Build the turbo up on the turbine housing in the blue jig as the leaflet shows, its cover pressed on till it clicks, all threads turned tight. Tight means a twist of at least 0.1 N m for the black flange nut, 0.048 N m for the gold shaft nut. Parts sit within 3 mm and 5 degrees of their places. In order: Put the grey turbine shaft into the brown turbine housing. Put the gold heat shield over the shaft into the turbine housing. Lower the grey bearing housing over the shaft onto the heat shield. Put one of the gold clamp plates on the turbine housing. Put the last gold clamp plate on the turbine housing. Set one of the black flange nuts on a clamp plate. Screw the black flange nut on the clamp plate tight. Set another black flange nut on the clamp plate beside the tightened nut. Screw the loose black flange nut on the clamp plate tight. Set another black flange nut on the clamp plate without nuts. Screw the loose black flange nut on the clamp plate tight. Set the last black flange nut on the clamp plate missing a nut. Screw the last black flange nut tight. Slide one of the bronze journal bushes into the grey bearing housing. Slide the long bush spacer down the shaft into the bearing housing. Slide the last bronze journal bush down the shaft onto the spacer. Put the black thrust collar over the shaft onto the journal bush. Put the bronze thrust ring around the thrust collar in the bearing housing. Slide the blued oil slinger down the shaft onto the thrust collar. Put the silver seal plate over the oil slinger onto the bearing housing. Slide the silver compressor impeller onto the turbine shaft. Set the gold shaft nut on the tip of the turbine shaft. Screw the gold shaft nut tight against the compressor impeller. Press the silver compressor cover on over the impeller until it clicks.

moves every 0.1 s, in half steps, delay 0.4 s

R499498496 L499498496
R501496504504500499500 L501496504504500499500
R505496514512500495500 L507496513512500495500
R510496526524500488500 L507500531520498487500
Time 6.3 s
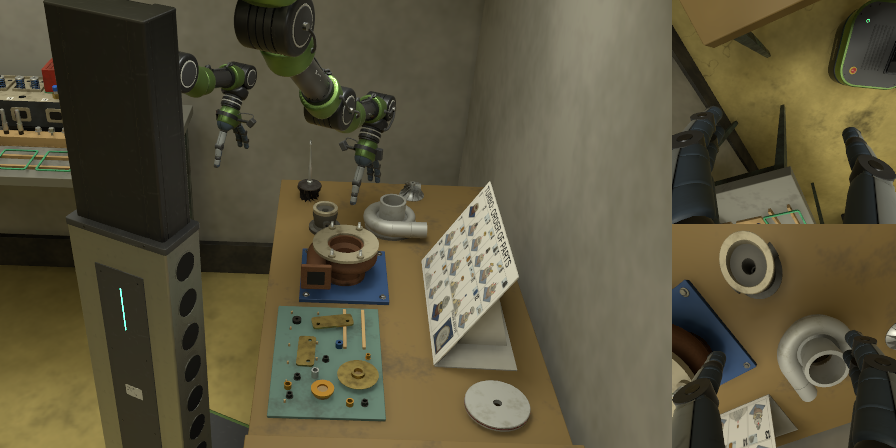C532 R534761718500600500542500591126t500425646i512574647m488574647e507675660 L434761765500600500458500409126t500575645i512426647m488426647e407675706

R514498530537500482500 L507506546528494477500
R505496512546500479500 L487514548527484467500
R491488481549500479500 L460524537520474457500
R476480451546500479500 L433534524513464450500
R465462424545500480500 L405538515509454437500
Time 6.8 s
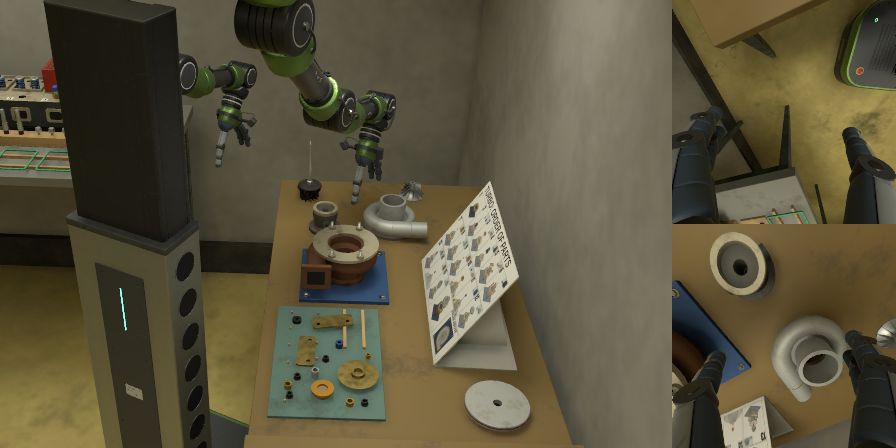C532 R535761721503600506542494590126t500425646i512574647m488574647e506676658 L435761767503600505458506409126t500575645i512426647m488426647e406676705

R455444405542500480500 L381536513510442428500
R450426393537500482500 L364524512514434424500
R450414393535500484500 L357508513520428424500
R454408398529500487500 L357494510525428433500
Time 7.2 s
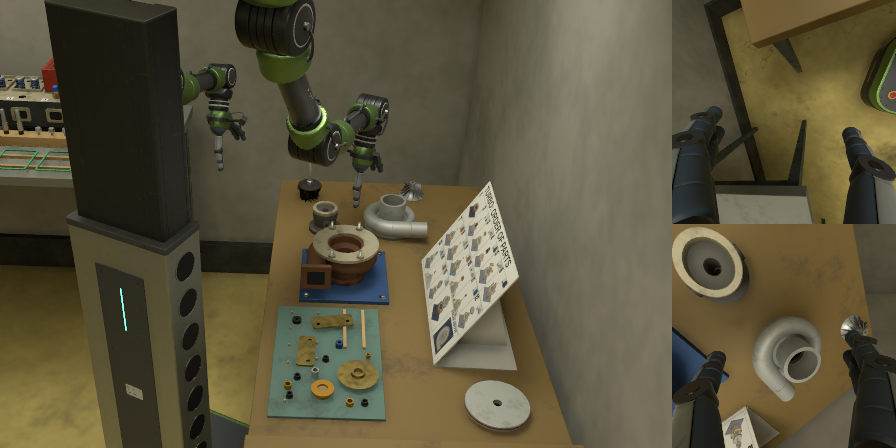C532 R535759721515594532540465585126t500425646i512574647m488574647e497691639 L431765775524595519474525407126t500575645i512426647m488426647e397682701

R458404402527500488500 L358484509528430442500
R461402408524500488500 L363476505527434450500
R462400409523500490500 L363474499528436457500
R462400415522500491500 L364470492528438463500
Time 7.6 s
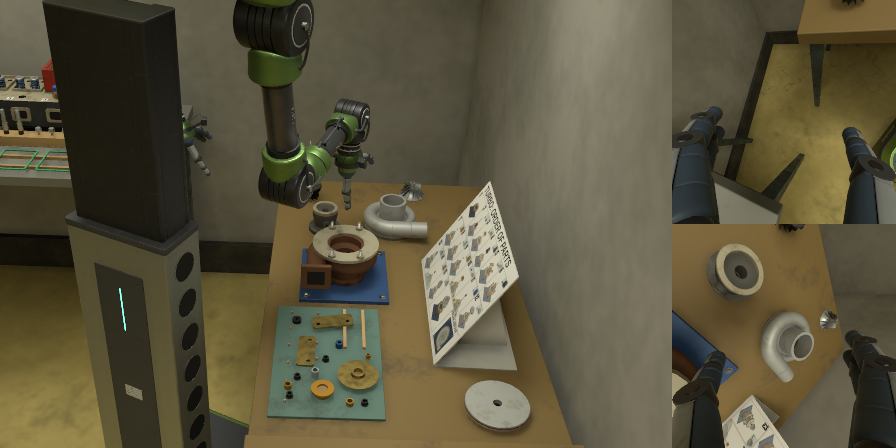C532 R528748705525581553534442574126t500425646i512574647m488574647e484701610 L410769778551576540522533408126t500575645i512426647m488426647e379691691

R465402421519500491500 L366470485527440467500
R474420437516500493500 L366468477525442471500
R482442454512500495500 L368470470525442474500
R491468476 L371472461523442478500
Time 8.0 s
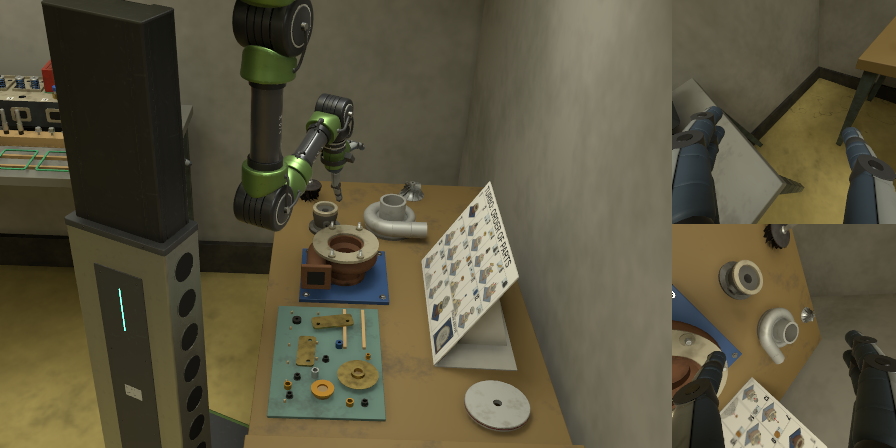C532 R520731689530570564530429564126t500425646i512574647m488574647e474701588 L385765781549551571566531432126t500575645i512426647m488426647e369696678

L374472456523444478500
R500496497 L377474450523444481500
L377474445522446482500
R500500497 L382476435522446485500
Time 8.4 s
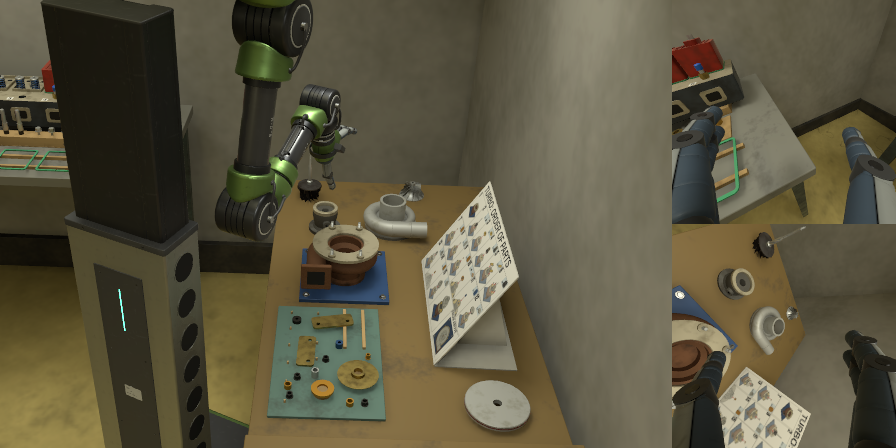C532 R515716677533562571526422556126t500425646i512574647m488574647e467697575 L361760778528531591590524464126t500575645i512426647m488426647e368699667

L384478428520446487500
L391480424520448487500
L401482423517450486500
L422486434513460491500
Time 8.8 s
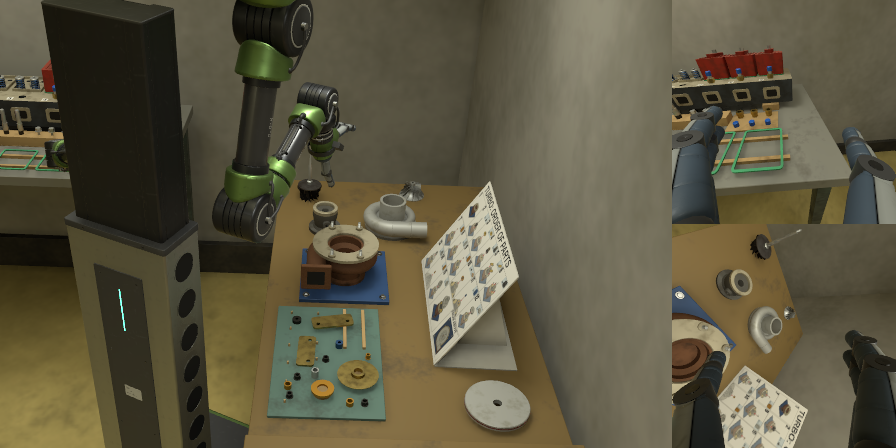C532 R515714676533561572526421556126t500425646i512574647m488574647e467697573 L339755771499516599599515499126t500575645i512426647m488426647e370700658

L444488451510470493500
L468494472
hold
hold
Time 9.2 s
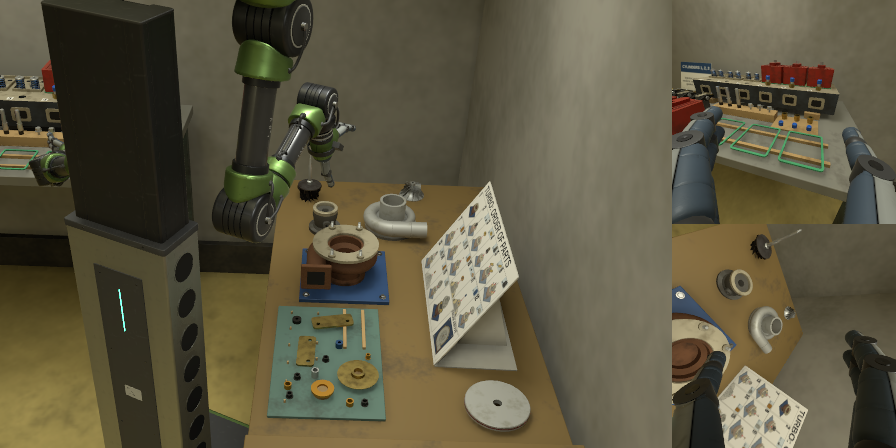C532 R514714676533561572526421556126t500425646i512574647m488574647e467697573 L318751758470507595595504530126t500575645i512426647m488426647e374701652

hold
hold
hold
hold
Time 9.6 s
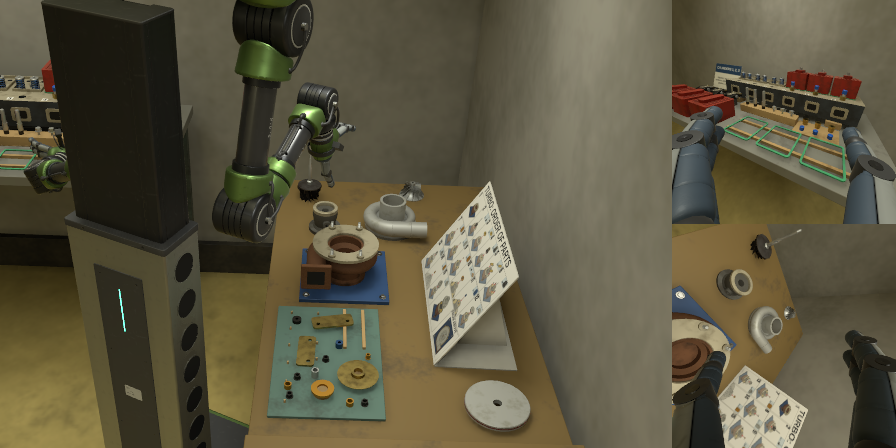C532 R515714676533561572526421556126t500425646i512574647m488574647e467697573 L311750752458504591591500542126t500575645i512426647m488426647e376702649

R502498496 L501498499
hold
hold
L500498497
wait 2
B500500498
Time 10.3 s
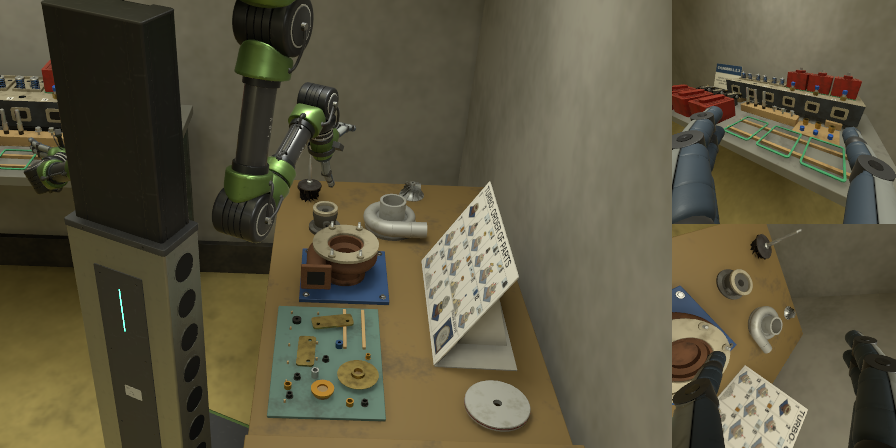C532 R515714676533561572526421556126t500425646i512574647m488574647e467697573 L311750752458504591591500542126t500575645i512426647m488426647e376702649

B499500493
B497500484
B495500475
B494500465
B493500457
B492501449
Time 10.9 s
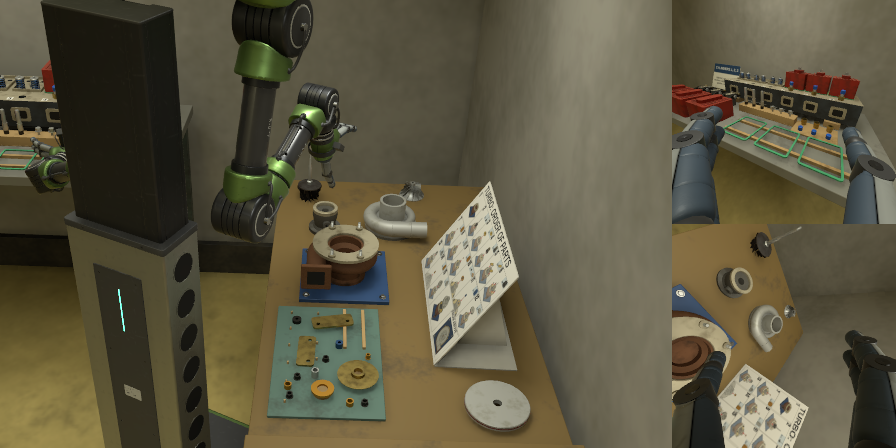C532 R515714675534561571527421555126t500425646i512574647m488574647e466697573 L312750753459504591591500541126t500575645i512426647m488426647e376702650

B490501442
B489501435
B488500430
B487501425
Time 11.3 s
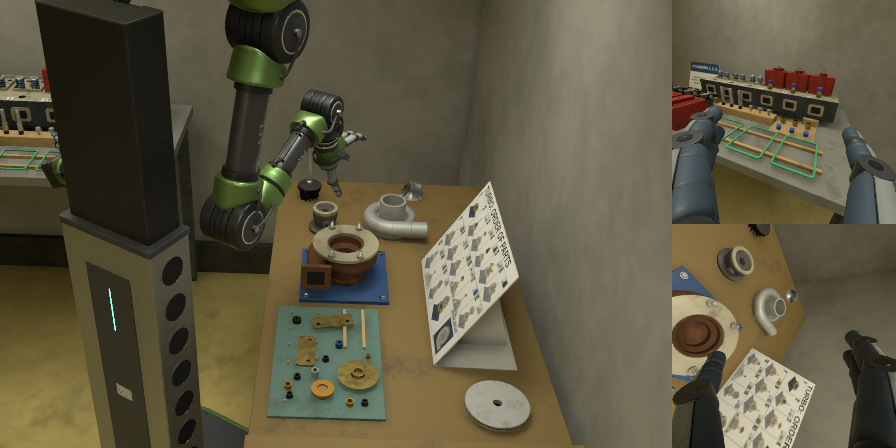C532 R521714662542561567532421552126t500425646i512574647m488574647e462697566 L328750761469504595595500531126t500575645i512426647m488426647e379702651

R500500497 B486501420
L500498497 B486501417
B486501416
B486501415
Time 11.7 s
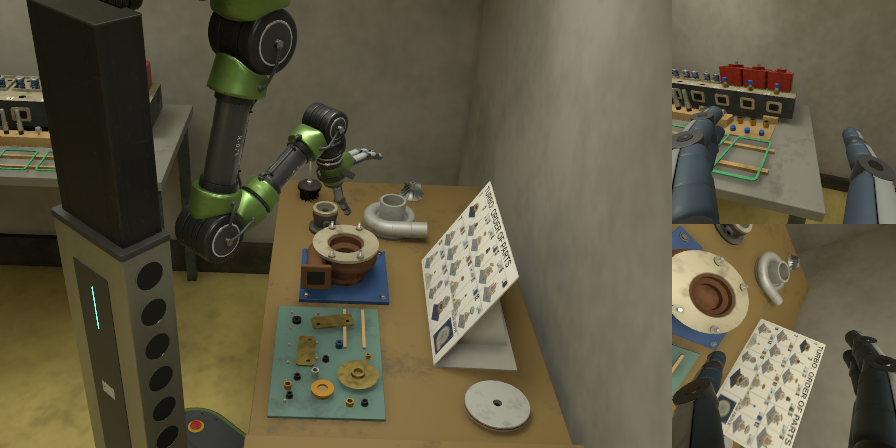C532 R528714638554561558542421545126t500425646i512574647m488574647e452697556 L357750772488504599599500512126t500575645i512426647m488426647e386702654

B486501414
B486501415
B486501418
B486501421
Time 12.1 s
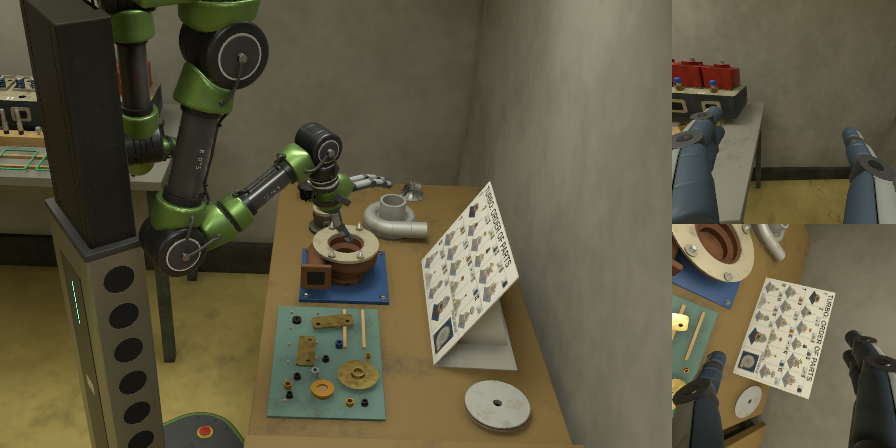C532 R529714606566561543551421534126t500425646i512574647m488574647e436697545 L395750778512504599599500488126t500575645i512426647m488426647e396702656

B487501425
B488501430
B490501436
B491501442
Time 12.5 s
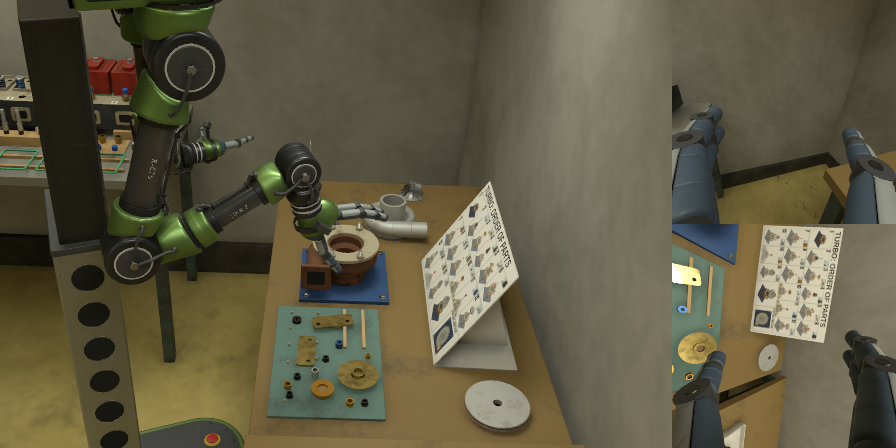C532 R523714575574561526558421520126t500425646i512574647m488574647e418697538 L435750774535504594594500465126t500575645i512426647m488426647e406702656

B492500450
B493500458
B494500466
B495500475
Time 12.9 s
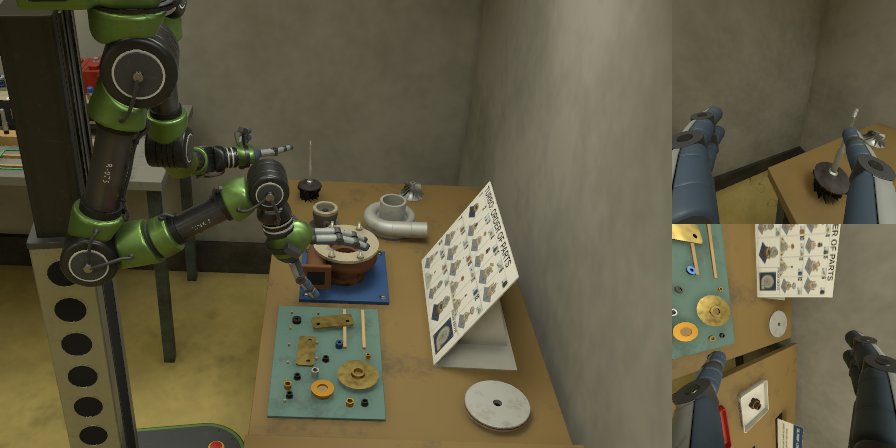C532 R512714551578561511561421508126t500425646i512574647m488574647e401697536 L465750763553504585585500447126t500575645i512426647m488426647e414702653

B497500485
B499500494
hold
hold
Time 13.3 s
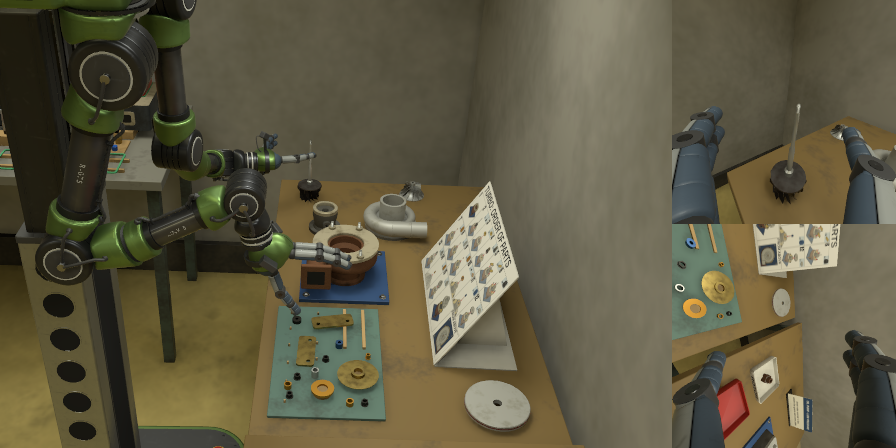C532 R504714538579561502561421501126t500425646i512574647m488574647e391697536 L482750755563504578578500437126t500575645i512426647m488426647e419702651

hold
hold
hold
L499498499t500496500i500504500m500504500
